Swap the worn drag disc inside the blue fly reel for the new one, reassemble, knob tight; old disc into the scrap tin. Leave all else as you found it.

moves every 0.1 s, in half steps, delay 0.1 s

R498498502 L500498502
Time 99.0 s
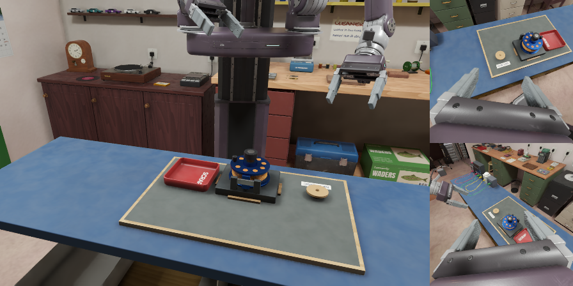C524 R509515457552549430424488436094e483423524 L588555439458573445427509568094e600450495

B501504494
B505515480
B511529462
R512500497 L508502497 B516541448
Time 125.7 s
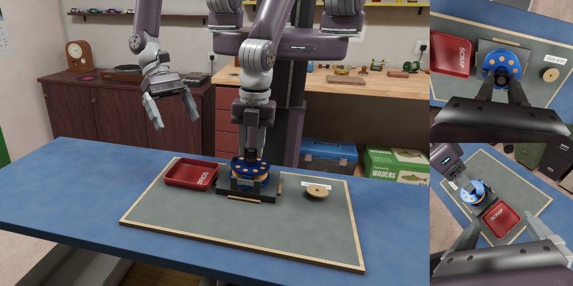C524 R479567430540576449422500438094e472459482 L525581417501600500600499495031e554472453

L503498503501388502500
L503496503501388502500
L503496503501388502500
L503496503501390502500
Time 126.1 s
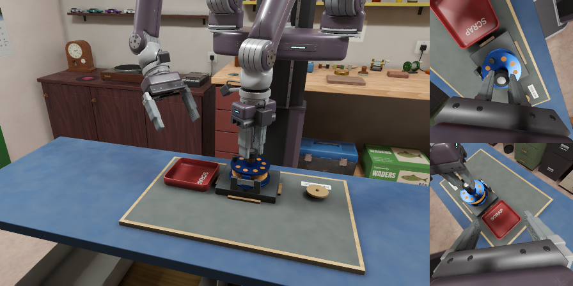C524 R479567430540576449422500438094e472459482 L525581417501600500571500571031e554472453

L503496503501390502500
L503494501501388502500
L503494501500388500500
L503494501500390500500
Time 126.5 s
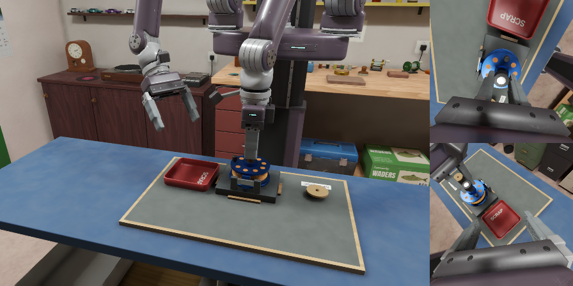C524 R479567430540576449422500438094e472459482 L525581417500600500507500600031e554471453

L503498501500398500500
R503498501 L503498501500436500500
L503498501500476500500
hold
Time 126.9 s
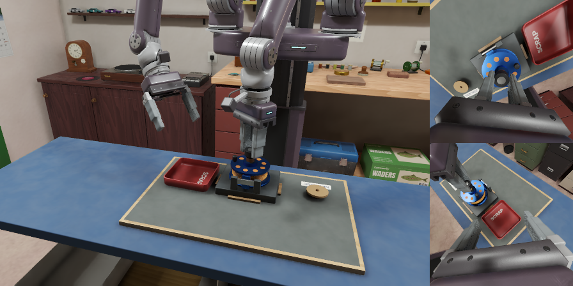C524 R480567430540576449422500438094e472459482 L525580417500600500442500582031e554471453

hold
R504484500 L503484501
R510474498500500500471 L507470497
R535480491 L531472480500498500500
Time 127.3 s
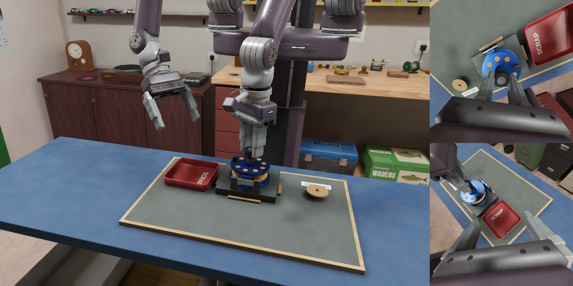C524 R480566430540576449421500438094e472459483 L525579417500600500441500580031e554470453

R564494482 L557484459500496500500
R583506475 L574504442500494500500
R590514473500498500500 L582522435500492500500
R593518474 L583538437498492501500
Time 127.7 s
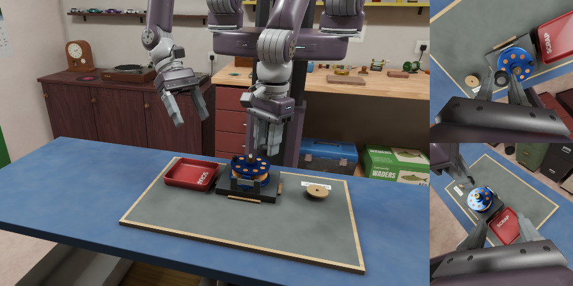C524 R493565426540577450422500438065e483457478 L538577407500600501438499578031e563470446

R591518474 L577544439497494499500
R591518474 L576550441497494499500
R589518475 L576550441497494499500
R583518477 L573550445497492499500e542564465
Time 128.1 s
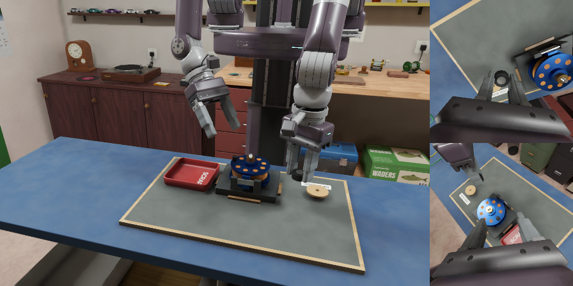C524 R511569420540577450422500437065e493460474 L552586395500600501434499575031e571479440

R576518480500498500500 L566548449e541562467
R552514485e538518482 L548538463498496501500e529556481
R529512493 L526526479
R511508500 L510514492
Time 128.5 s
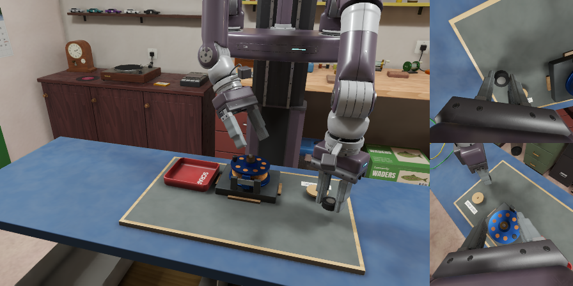C524 R527573415541577451422500437065e505465470 L567596384499600501431499572031e580493434

hold
hold
hold
hold
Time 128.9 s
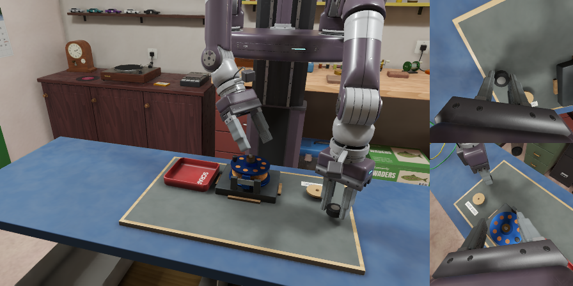C524 R528574415541576450423501437065e505466470 L567598383500600500431500572031e580494433

hold
hold
hold
hold
R497498503 L497496503
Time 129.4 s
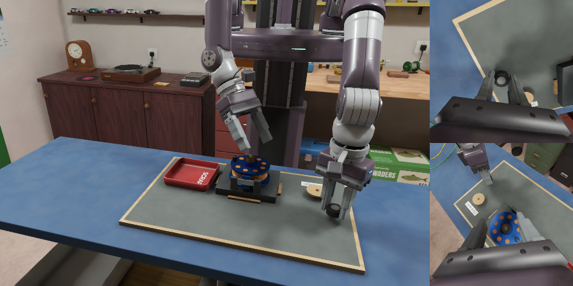C524 R528574415541576450423501437065e505466470 L567598383500600500431500572031e580494433

hold
hold
hold
R497512503501502502471 L501508504
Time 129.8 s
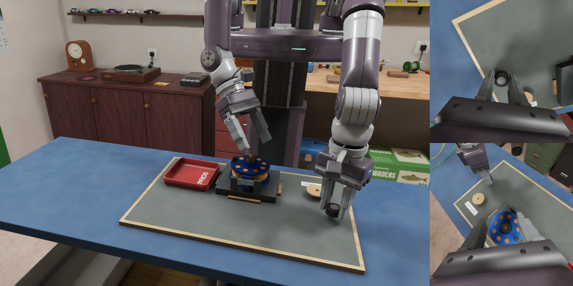C524 R527574415541576450423501437065e505466470 L567598384500600500431500572031e580494434

R493524503499504503500 L501518504
R492528501 L501522504
R494528502500502500500 L499520503
R496524501 L499510503
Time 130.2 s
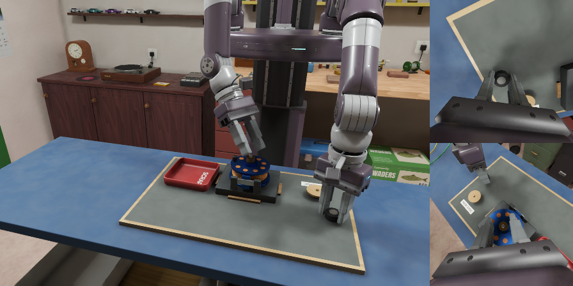C524 R526579415539577449421500438036e505469469 L567602384500600500431499572031e580497434

R499520503
R501510502
hold
hold
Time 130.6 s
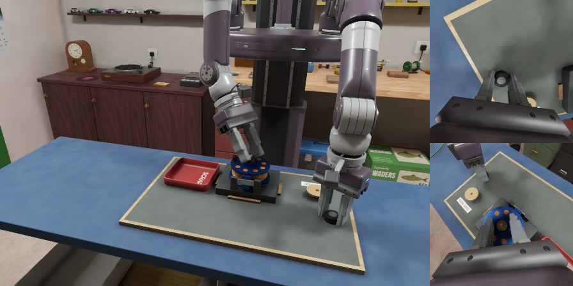C524 R526583415539577450421500438036e504474468 L567603384500600500431500572031e580498434

R501498502500500500480 L501500502500500500512
hold
L501498502
R500500504
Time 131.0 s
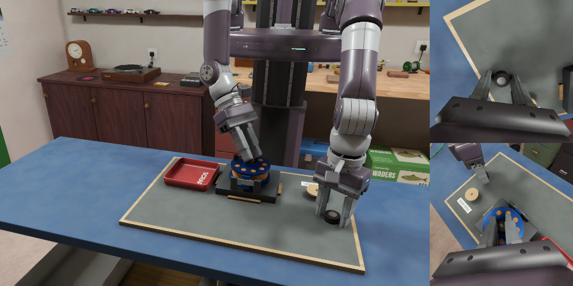C524 R526583415539577449421500438020e504473468 L567603384500600500431500572043e580499434

hold
R500500504500500500495
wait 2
R500488504 L499480503
R499474503 L494462507498500501522
R499462503 L477450519495506508500
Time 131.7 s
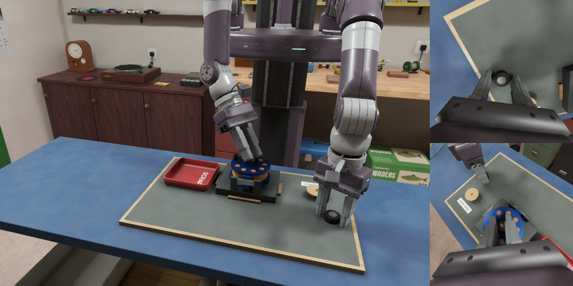C524 R526582415539577449421500438020e505473468 L567602384500600500431500572043e580497434

R494458500 L458444535491512516500
R465468492500508500500 L442440545487516522500
R435486480500514500500 L434442551485518527500
R416506470500518500500 L430444552485518527500
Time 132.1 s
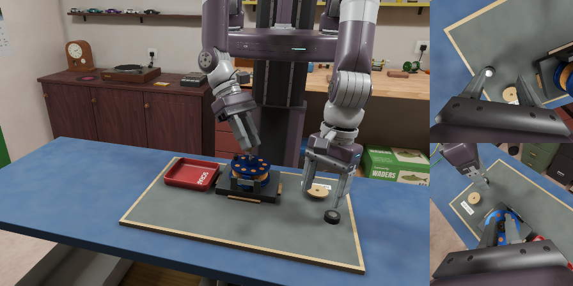C524 R521575413537577448419500441020e501466470 L557589391486599492438498578065e577476438

R406522467500520500500 L432446551485518527500
R406534467498522501500 L432452553483520528500
R410540470498522501500 L431460556483520530500
R410542472499522503500 L429470556485520529500
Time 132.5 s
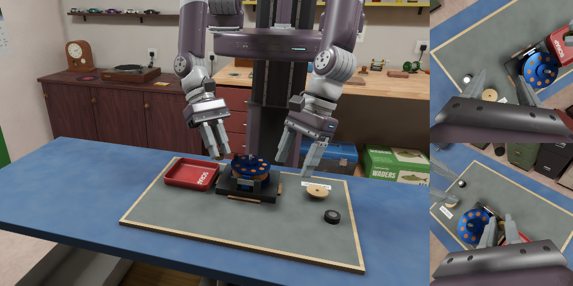C524 R501580406530577444412501453020e490475468 L542579402466592483450497587065e576467449

R412544471499520503500 L431480556485520529500
R419546473498518501500 L436490552485520527500
R431548477498516501500 L442496545485518527500
R456542486499512503500 L459502533490512519500
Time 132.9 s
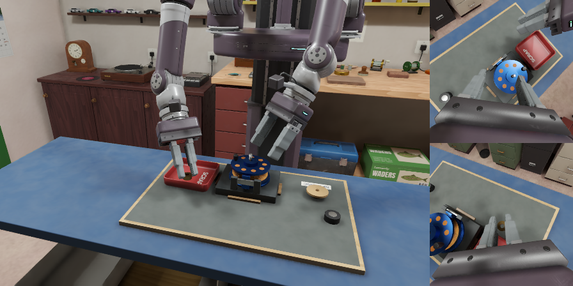C524 R485589400524577440407501464020e483484467 L529575411448583480462499592065e576470459

R481532494 L478508521495506510500
R496516500 L491506510
hold
hold
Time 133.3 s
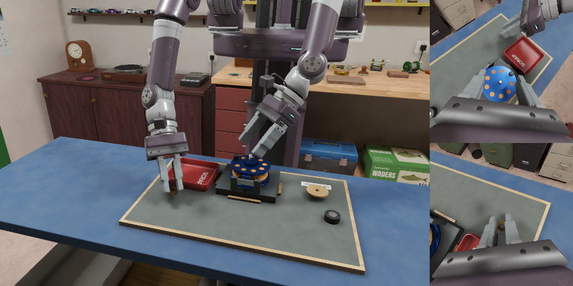C524 R479596398520577439405500469020e481492466 L523577416440577479467500594065e576475463

R503498501 L501498504
hold
L501498502
hold
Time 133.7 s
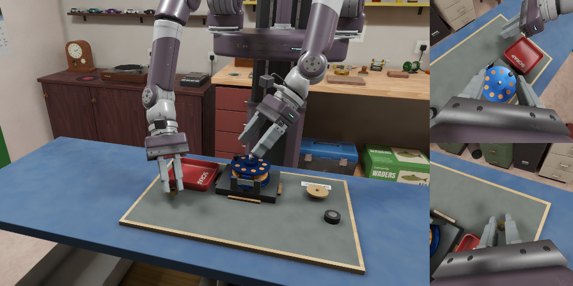C524 R479596398520577439405499469020e481492466 L523577416440577479467500594065e576475463

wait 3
R503498503
L503500501
R503498501
L503498501
hold
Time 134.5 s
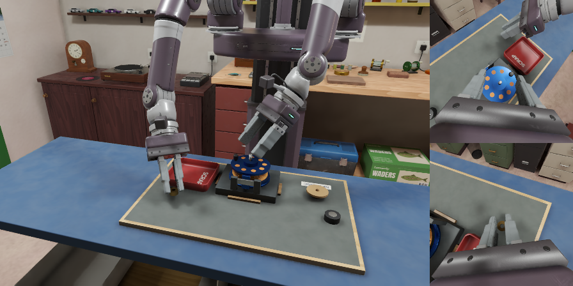C524 R479596398520577439405500469020e481492466 L523577416440577479467500594065e576475463

hold
R503506503 L501510502500500500483
R504514505 L499522503
R503518503 L499528503
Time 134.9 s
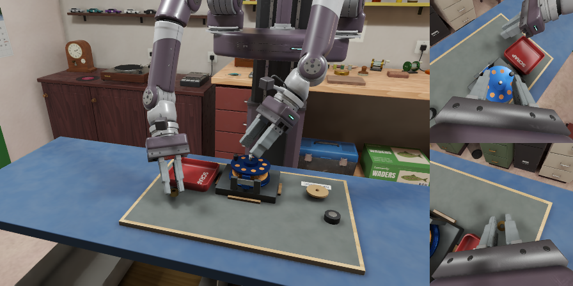C524 R479598398520577439405500469020e481493466 L523578416440577479467500594048e576476463

R503516501 L499526503
L501522502
R501500502500500500500 L501518504498502501500
L503510503
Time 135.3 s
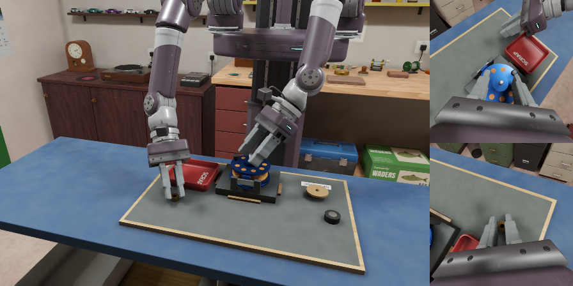C524 R479601398520577439405500469020e481496466 L522584416440577479467500595048e575481462

R501498504
hold
R501498502500500500511 L501498502500500500480
hold
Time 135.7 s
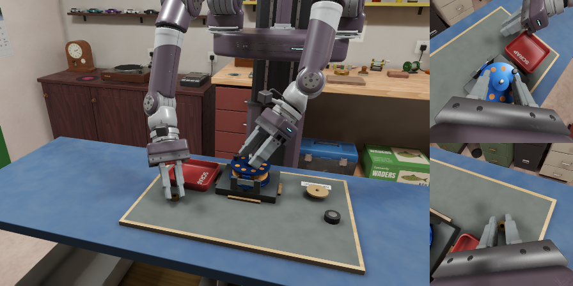C524 R479601398520577439405500469020e481496466 L523585416439577479468500595048e575483462

hold
R503498503
hold
L501498502500500500492
hold
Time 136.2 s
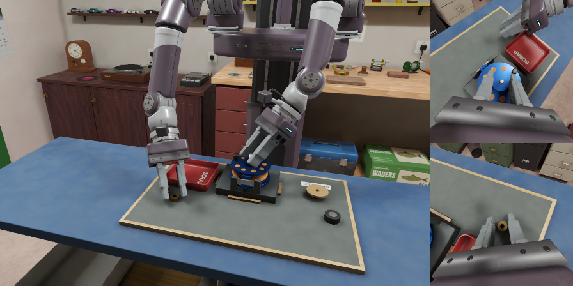C524 R479601398520577439405500469031e481496466 L522585416439577479468500595035e575483462

hold
R501490502 L503486501
R501480502 L503472501
R503466503 L501462502
R508456505500498500505 L501460502
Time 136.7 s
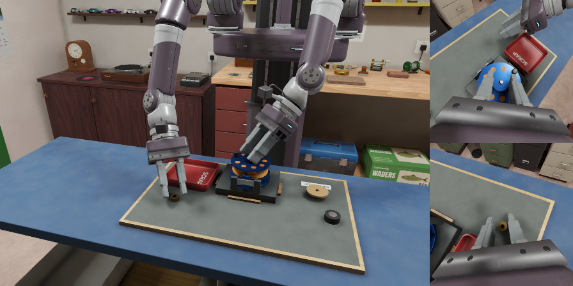C524 R479598398520577439405500469031e481494466 L522582416439577479468500595035e576481462

R524450508500494500500 L501458504
R542452514500490500500 L503458501
R556456519500488500500 L503458501
R564460523500486500500 L504460499501498502500
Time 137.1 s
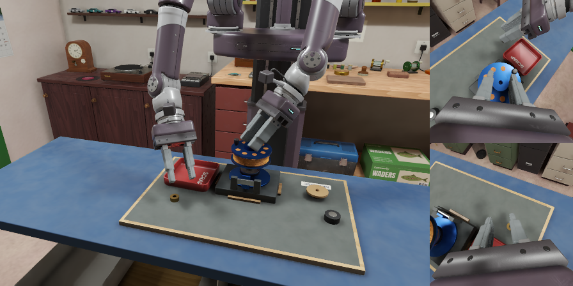C524 R485588400522577440407500465036e483485467 L523573416440577479468500595035e576473464

R565462525500486500500 L512464481501496502500
R565466525502486499500 L522470456500492500500
R567468524502486499500 L532486430500486500500
R567470524499484498500 L540500412500482500500
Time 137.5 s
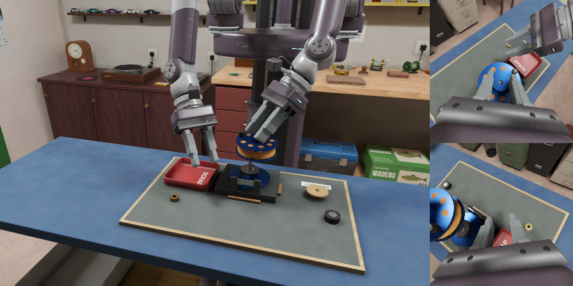C524 R499581405528577443410499456036e490475468 L526566409440577477464500593035e578468462

R569472523499484498500 L546514406498480501500
R569476525500484500500 L544524407498480501500
R570482527500484500500 L541540414497482499500
R567488526502486499500e533488496 L538552424497482499500
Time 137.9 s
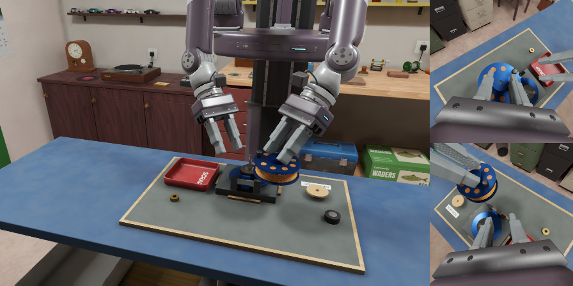C524 R513575410534577446416499446036e497468470 L535571389443577469452499587035e581473452

R559498525502486499500e526492490 L532564437498484501500
R548504518499488498500e521502492 L523566453498488501500e505546479
R530508512499492498500 L515556473
R514508510 L508538486
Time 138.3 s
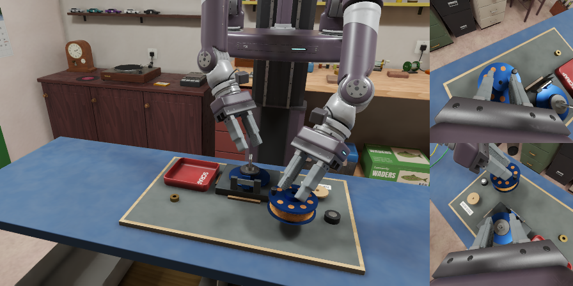C524 R525576414539577449421500439036e504467469 L541586376447577464443500582035e583489442

R507506506e500506496 L503516497e504534505
L501502502
R500498504 L500496504500498500500
hold
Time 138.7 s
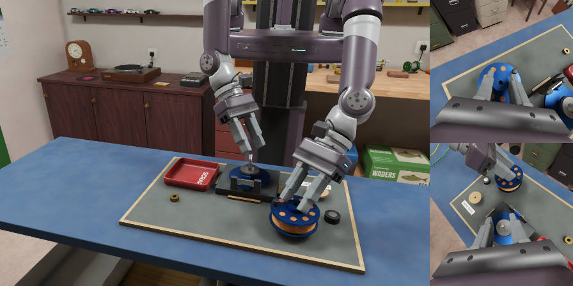C524 R526576415540577450421500438036e505467469 L541588375447576463443500582035e583493443

L501498502
hold
hold
hold
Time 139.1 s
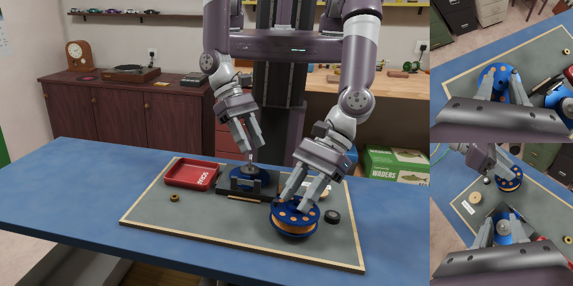C524 R526577415540577450421500438036e504467469 L542588375447577463443500582035e583493443

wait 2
L499496503
L497496503
hold
R499498503
hold
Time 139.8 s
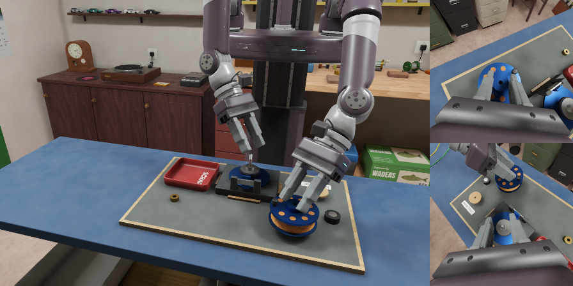C524 R525577415540577450421500438036e504467469 L541588375447577463443500582035e583493443

hold
R501516504 L503508503
R501534504 L503518503
R503540501 L501522504
R501538502 L501518502
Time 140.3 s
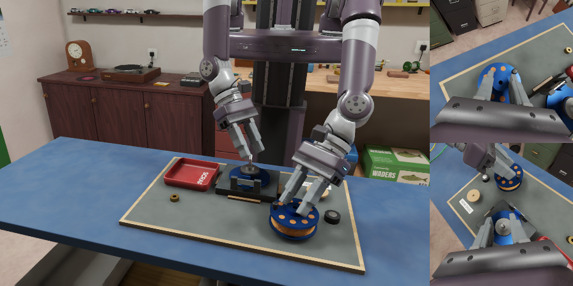C524 R526582415540577450421500438036e504473467 L541591375447577463443500582035e583496443

R501534504 L501510504
R500526504
R500514504 L500498504
hold
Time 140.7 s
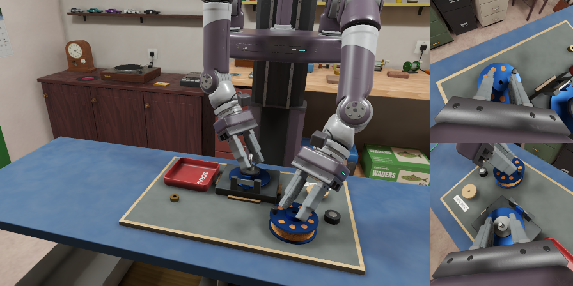C524 R526588415540577450421500438036e504478466 L542593375447577463443500582035e583498443

hold
R501498502500500500480 L501498502500500500510
hold
hold
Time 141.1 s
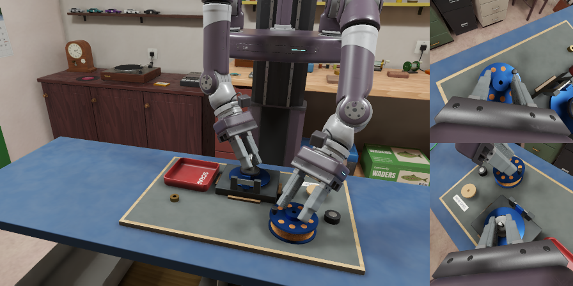C524 R526589415540577450421500438021e504479466 L542593375447577463443500582045e583498442

hold
R499498503500500500495
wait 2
R501498502
hold
R501496502 L500496504
R501486502 L499484503
R501472502 L502472506500500500520
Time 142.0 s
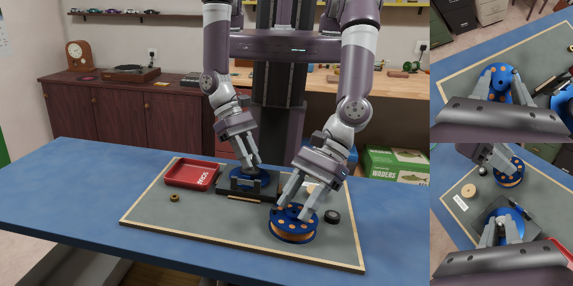C524 R526588415540577450421500438021e504478466 L541593376447577463443500582045e583498443

R501464502 L514464520
R501462502 L530464540500498500500
R501460502 L543474559500496500500
R498460501 L553488572500496500500
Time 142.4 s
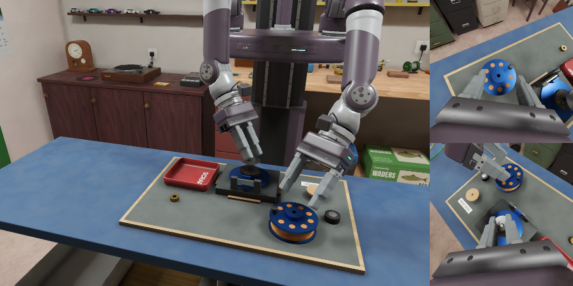C524 R526581415540577450421500438020e504472467 L546586381448576462441500581065e585490445

R490462495500502500500 L557502577500496500500
R477466483500506500500 L555512578500496500500
R452482464500510500500 L549524569502496499500
R432502449500514500500 L541534557502496499500e518510519
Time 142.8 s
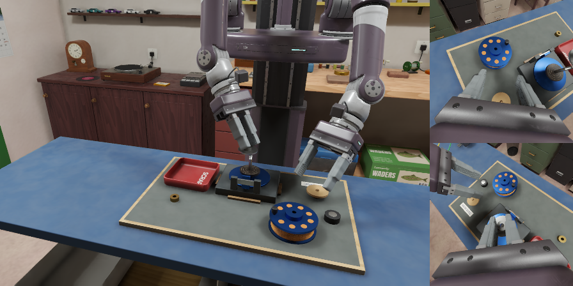C524 R522574412538577449420500440020e503466469 L557587397449576460439500579065e592485456

R422518440498516501500 L525534538e510514503
R422528440498518501500 L512526521
R426540445498518501500 L506512511
R434550450499516503500
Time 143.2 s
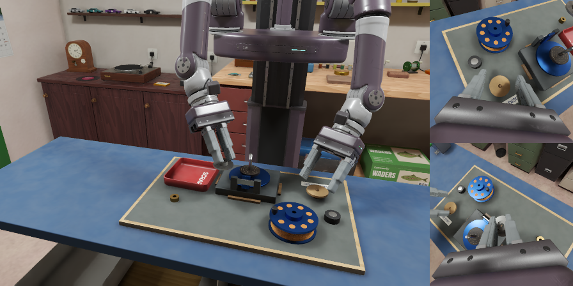C524 R506579399533577445413501450020e495472465 L562594403450577460438500578065e595488459

R448562464499512503500
R462566474498510501500
R477554483
R488536492
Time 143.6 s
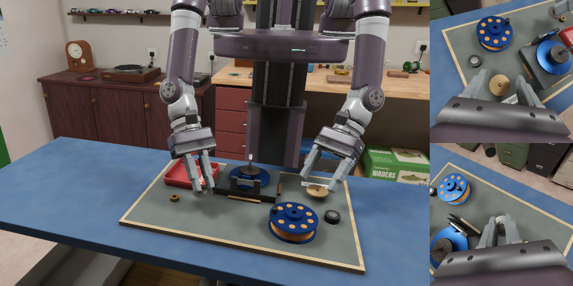C524 R496592391528577442410501457020e490488462 L562593403450577460438500578065e595488459

R496516500
hold
hold
hold
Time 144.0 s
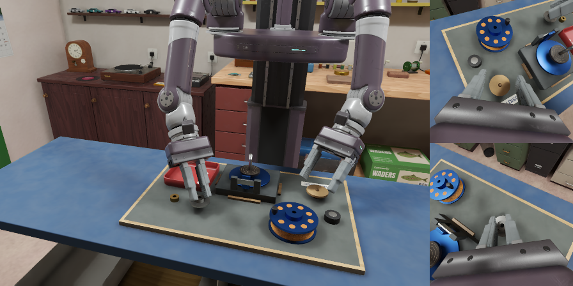C524 R495595390527577442409500457020e489493462 L562593403450577460438500578065e595488459

R501510502
R501520502
R501522502
R501518502500500500511
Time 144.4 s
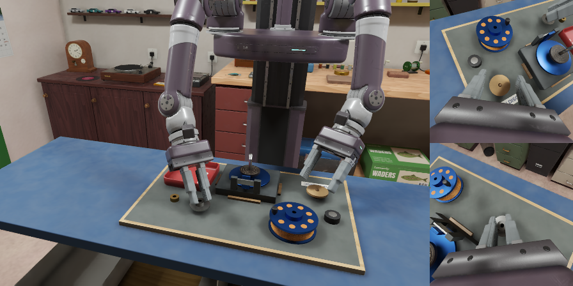C524 R495598390527577442410500457020e489496462 L562593403450577460438500578065e595488459

R501510502
hold
hold
L501500502
hold
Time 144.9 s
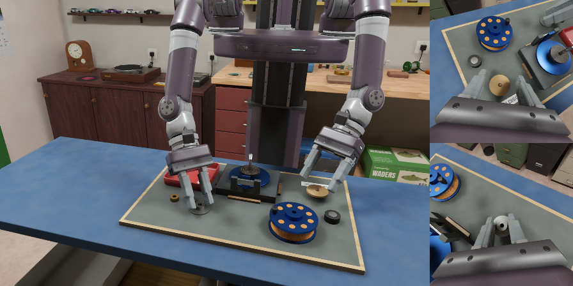C524 R495600390527577442410500457032e489499461 L562593403450577460438500578065e595488459

hold
hold
R501484504
R501466504500500500533
R503442503
